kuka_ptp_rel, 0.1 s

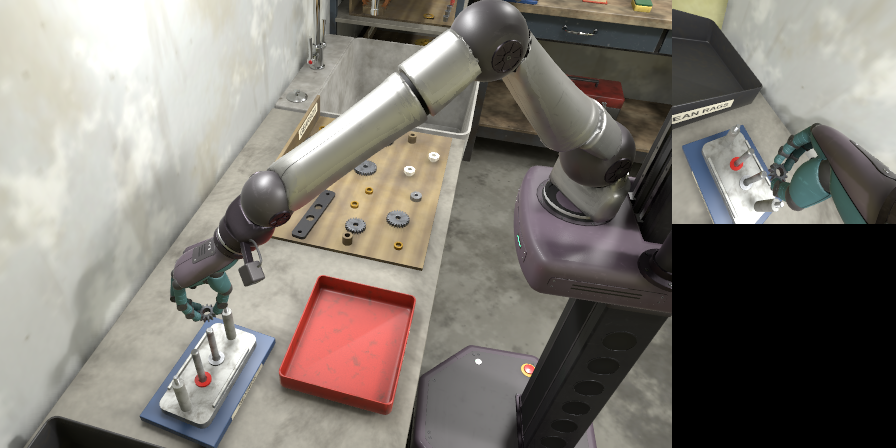R joints -30 49 0 72 -19 23 27, 653 337 1026, 1 0 -100, 95 32 1, 17, tips 15 30 124, 24 62 126, 6 61 125, -10 42 56, -22 41 51. Torso joints 771. Base. Camera 357 810 1697, 13 -72 -68, -98 -20 1

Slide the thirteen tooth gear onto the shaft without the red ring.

PTP_REL {A1 -0.32, A2 0.44, A3 -0.37, A4 0.22, A5 -0.06, A6 -0.65, A7 0.39}
GRIP(2.3)
SET_index({index_x -0.7, index_y -1.2, index_z -1.5})
